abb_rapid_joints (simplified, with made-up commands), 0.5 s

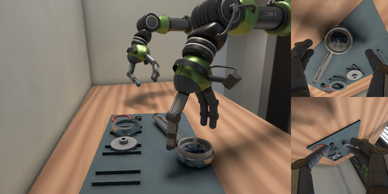R joints -13 6 86 11 -59 -132, 531 -4 112, -10 63 -77, -88 31 36, 45, tips 0 -31 145, 12 31 147, -12 31 147. L joints 16 0 92 -13 -53 -160, 507 362 76, 0 0 -100, 85 53 0, 114, tips 0 67 146, 12 -65 147, -12 -65 147. Torso joints 743. Camera 671 728 268, -18 -94 -29, -98 19 -4
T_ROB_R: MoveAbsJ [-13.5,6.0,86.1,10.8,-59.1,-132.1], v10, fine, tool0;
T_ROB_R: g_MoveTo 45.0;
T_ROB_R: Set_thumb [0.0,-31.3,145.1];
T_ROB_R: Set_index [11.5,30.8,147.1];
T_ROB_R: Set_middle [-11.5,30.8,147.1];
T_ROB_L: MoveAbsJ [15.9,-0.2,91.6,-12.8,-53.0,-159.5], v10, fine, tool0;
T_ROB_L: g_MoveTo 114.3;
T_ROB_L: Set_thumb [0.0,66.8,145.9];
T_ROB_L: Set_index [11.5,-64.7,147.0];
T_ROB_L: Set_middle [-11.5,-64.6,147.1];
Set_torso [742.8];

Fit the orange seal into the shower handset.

T_ROB_R: g_MoveTo 45.1;
T_ROB_R: Set_thumb [0.0,-31.6,145.1];
T_ROB_R: Set_index [11.5,30.7,147.2];
T_ROB_R: Set_middle [-11.5,30.7,147.2];
T_ROB_L: MoveAbsJ [0.6,5.2,85.3,-22.7,-56.7,-143.1], v200, fine, tool0;
T_ROB_L: g_MoveTo 74.7;
T_ROB_L: Set_thumb [0.0,45.7,144.8];
T_ROB_L: Set_index [11.5,-43.9,145.3];
T_ROB_L: Set_middle [-11.5,-43.7,145.4];
